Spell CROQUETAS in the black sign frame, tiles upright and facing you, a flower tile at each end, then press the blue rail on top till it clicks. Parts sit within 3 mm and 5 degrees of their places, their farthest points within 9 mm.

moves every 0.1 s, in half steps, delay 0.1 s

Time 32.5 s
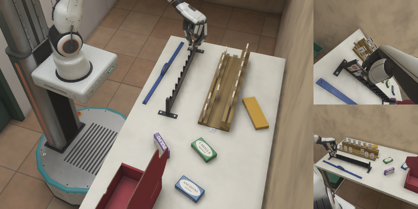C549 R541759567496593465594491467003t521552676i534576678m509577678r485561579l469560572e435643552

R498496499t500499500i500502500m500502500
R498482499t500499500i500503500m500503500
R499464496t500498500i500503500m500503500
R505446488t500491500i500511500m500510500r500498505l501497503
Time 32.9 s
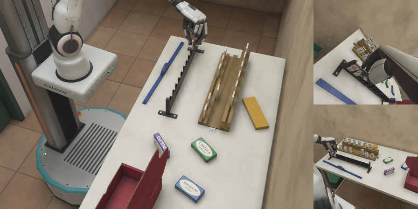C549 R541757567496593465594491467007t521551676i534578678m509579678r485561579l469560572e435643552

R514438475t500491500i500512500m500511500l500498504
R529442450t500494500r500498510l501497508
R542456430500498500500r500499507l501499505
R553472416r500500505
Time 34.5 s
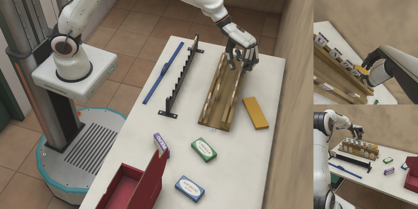C549 R584746508497594465595492470027t521542676i534591678m509590678r486557594l470555584e455652534

hold
hold
hold
R498498499
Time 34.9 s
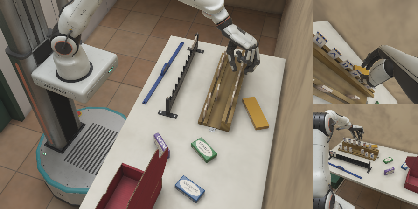C549 R585747508498594465595491470027t521542676i534591678m509590678r486557594l470555584e456653534

hold
hold
R498506499t500504500i499494500m500495500
R498514499501500502500
R498526499t500504500i500494500m500495500
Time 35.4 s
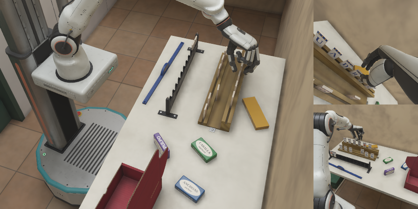C549 R585749508497594465595491470020t521545676i533586678m509587678r486557594l470555584e456653534

R499530498t500503500i500494500m500495500
R498526499t500503500i500494500m500495500
R498514499t500503500i500494500m500495500
R496506501t500504501i500494500m500495500
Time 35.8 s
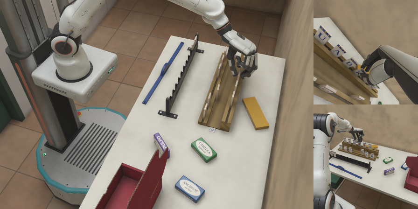C549 R585754508497594465595492470012t521548676i534580678m509582678r486557594l470555584e458655534

Ri500494500m500495500
R498498499t500504500m500495500
R498496499t500502499m500498500
R498494499t500508497i499496498m500499498r500500498l500500499
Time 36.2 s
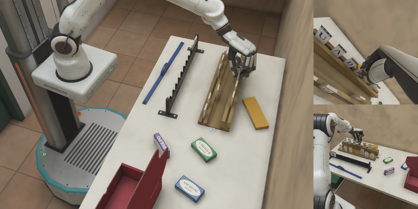C549 R585755508497594465595492470004t521550677i534575679m509576678r486557594l470555584e458655534

R498488499t501513496i498494497m500497497r500500496l500501497
R498476499t502517495i498492497m500495497r500500496l501501496
R496470499r500500496l501501496
R493472504i498491497m499494498r500500496l501501496
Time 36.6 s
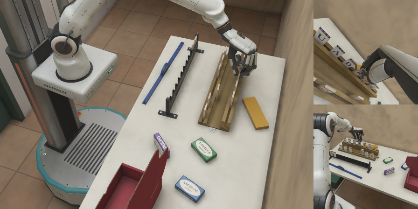C549 R585751508497594465595492470002t521553676i534575679m509577677r486557590l470556580e457654534

R485478515r500500496
R469480536r500501496l500501497
R452480557m500494497r500501496l500501497
R442478573
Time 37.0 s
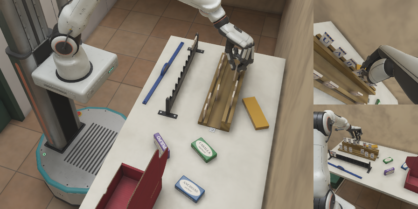C549 R580747515498594465595491470002t521553676i534575679m508577678r486557585l470558576e451649536

R435478579r500501496l500501497
R430482582
R427486579501502502500
R424488578r499502498l500501498
